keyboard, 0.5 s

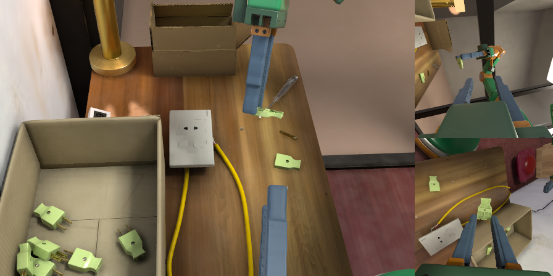R 66 467 471, -12 83 -55, -29 -56 -78, 25. L 70 423 278, 9 -19 98, 0 -98 -19, 40. Camera 642, 1 75 66, 100 -1 0

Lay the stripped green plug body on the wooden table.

R> d8 f79 w83 i27 e6 l9 x25
